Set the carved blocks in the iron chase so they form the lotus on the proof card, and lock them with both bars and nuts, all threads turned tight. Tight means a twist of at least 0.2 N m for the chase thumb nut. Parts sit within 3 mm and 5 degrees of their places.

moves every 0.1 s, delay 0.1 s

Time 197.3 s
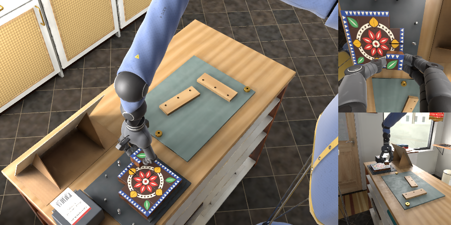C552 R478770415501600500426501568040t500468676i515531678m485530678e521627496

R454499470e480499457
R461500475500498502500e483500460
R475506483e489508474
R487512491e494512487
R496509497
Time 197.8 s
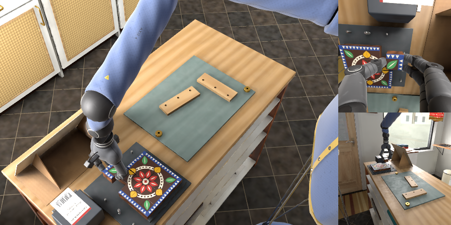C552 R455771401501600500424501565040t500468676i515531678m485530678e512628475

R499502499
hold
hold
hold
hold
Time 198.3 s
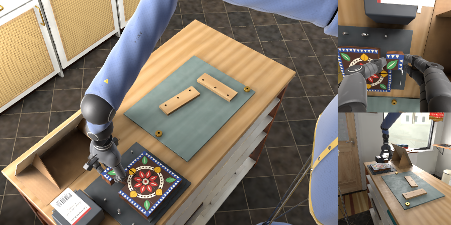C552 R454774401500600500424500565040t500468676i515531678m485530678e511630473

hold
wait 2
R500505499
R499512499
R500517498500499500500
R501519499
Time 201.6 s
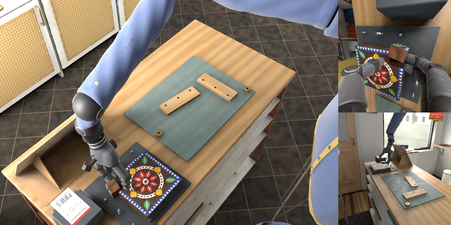C552 R460781397527593477429536560053t500462677i515538678m485537678e510634472

R502483498512500514500
R502482496514501516500
R500484494513503514500
R494489489509510509500
R489495486505516504500
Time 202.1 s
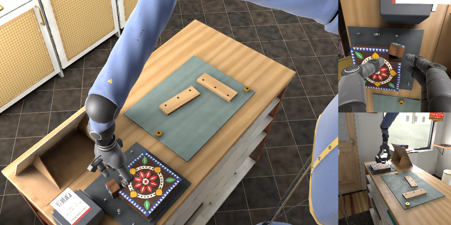C552 R460772396505600496425506566053t500462677i515537678m485537678e510620469

R489502486502516502500
R493506491501511501500
R497504495500505500500
hold
hold
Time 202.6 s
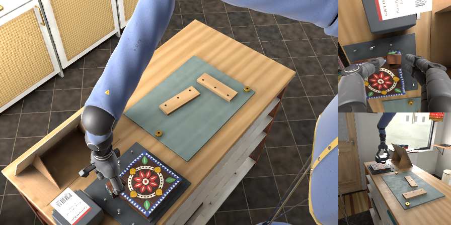C552 R455773392500600500441500581053t500462677i515537678m485537678e508624463

hold
hold
hold
hold
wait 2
R501505499
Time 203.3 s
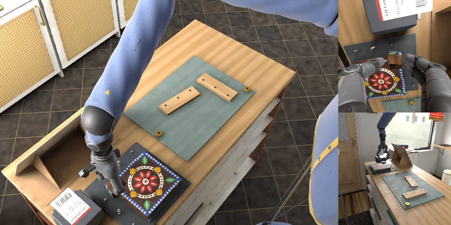C552 R455773392500600500441500581053t500462677i515537678m485537678e508624463

R500512499500499500500
R500515499
R500514499
R501513499500499501500
R501511499
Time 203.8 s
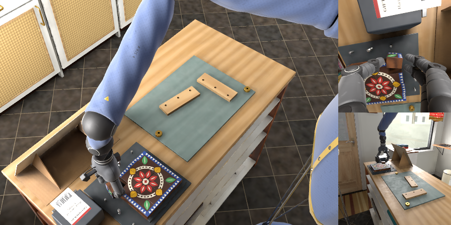C552 R455780392501600500440501580053t500462677i515537678m485537678e508628462

hold
hold
Rt500504500i500496500m500495500
R501499499t500505500i500495500
Rt500505500i500495500m500494500
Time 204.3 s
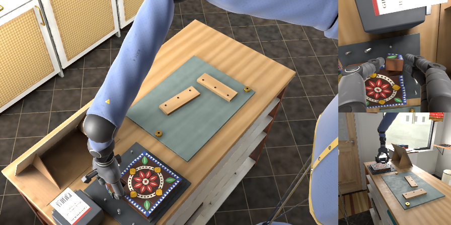C552 R455782392500600500439500580049t500463677i515535678m485535678e507630462

Rt500501500i500499500m500499500
Rt500508498i500494499m500493498
Rt500518495i500487497m500486496
Rt500526491i500481494m500480494
Rt500523492i500483495m500482495
Rt500521493
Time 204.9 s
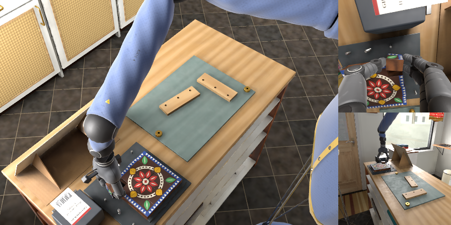C552 R455782392500600500439500580039t500469676i515530678m485530678e507630462

Rt500518494i500485496m500484496
Rt500516495i500487496m500485496
Rt500515496i500488497m500486497
Rm500487497
Rt500514496i500489497m500488497
R500499498e498494490
Rt500513496i500490497m500489497e497487484
Rt500512497i500490498e498485485
R501496499i500491498
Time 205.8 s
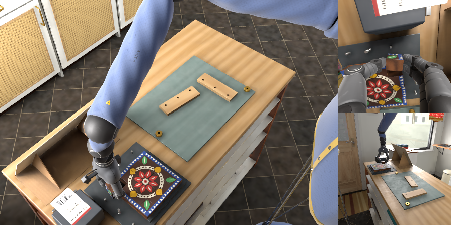C552 R455782392500600500439500580039t500469676i515530678m485530678e507627459

R501488499
R501480500m500490498
R502475500t500512497
R504474502500502501500t500511497
R510480508498505503500i500492498
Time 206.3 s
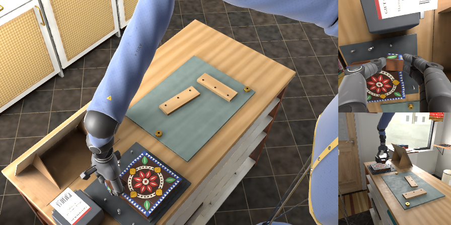C552 R455775392500600500440500580039t500468676i515530678m485530678e508619459

R516488516496507506500m500491498
R521495522494509508500
R523498524494510509500t500510497e518497547
R523499523494510509500e518497542
R523499521495511509500
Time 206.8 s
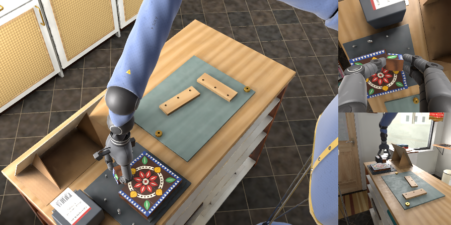C552 R463770401487599493451500587039t500468676i515530678m485530678e515614479

R523499521495511510500
R523500522496510510500
R523500523497510510500
R523500522497510510500
R523500521497510510500
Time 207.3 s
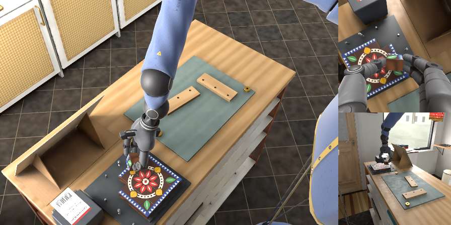C552 R473770412470595490467500595039t500468676i515530678m485530678e526615500

R523501521497511510500e519513530
R524501522498511511500e518514527
R524500522499510511500
R523500521499510511500
R523500521500511511500
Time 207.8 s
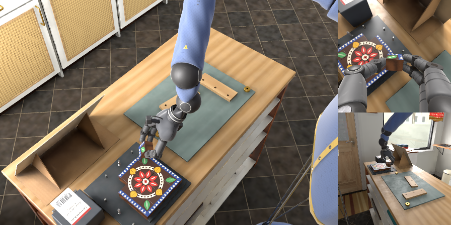C552 R486770426449586494488500599039t500468676i515530678m485530678e536621515

R523501521500511511500
R522501521500511511500
R522501521501510511500e517524520
R523501521502510512500e513521516
R522500519502510511500e503510505
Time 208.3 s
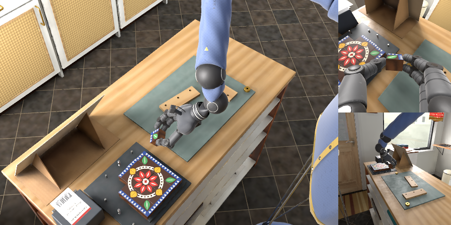C552 R498770438433574505508501600039t500468676i515530678m485530678e544633526

R521500517502511509500e487503486
R516502511502508507500e470495470
R508500505502504505500e466494462
R504498503502503504500e486508484
R504497504502503503500e511523513
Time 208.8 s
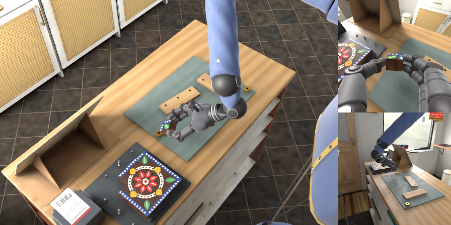C552 R507771447424563517522501598039t500468676i515530678m485530678e535634517

R508501509501504503500e524532528
R508500508501503503500e518523520
R506499505501503503500e514519514
R509503506502505505500e513526511
R513508507503506507500e512536508
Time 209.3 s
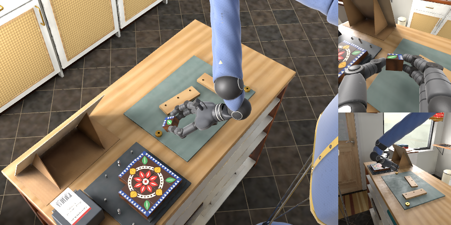C552 R509771452422559522528500596039t500468676i515530678m485530678e545647527

R511513506502504506500e505533499
R505516501e493522489
R500517497e491517487
R499516497e496518491
R501513498500501500500e498514494
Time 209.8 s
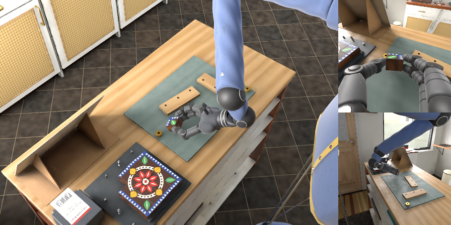C552 R513778455420553528533500594039t500468676i515530678m485530678e549664528

R502508499t500510498m500492498e498508496
R501503499t500504499i500497499m500497499e497504497
Rt500499500i500501500m500501500e496499497
Rt500498500i500502500m500502500
Rt500497500i500503500m500503500
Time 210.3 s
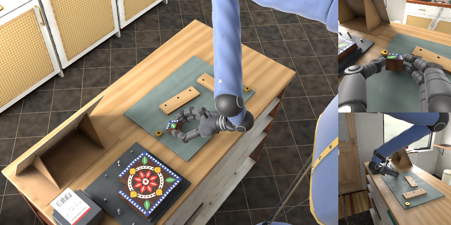C552 R513783455420553528534501594041t500467676i515531678m485531678e550670528

R501499498t500496500i500504500m500504500
Rt500494500i500506500m500506500
Rt500496500
hold
Rt500499500
